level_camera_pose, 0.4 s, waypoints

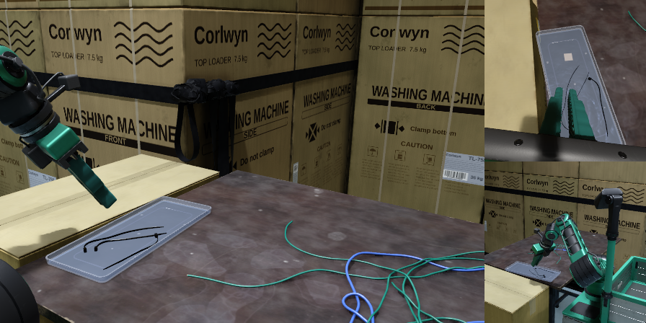R -243 304 756, 42 83 36, 65 0 -76, 10. Camera 383, 0 29 96, 100 -1 0
R439576439542583536565500424010

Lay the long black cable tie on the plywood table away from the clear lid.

R443591441541584535564500424010
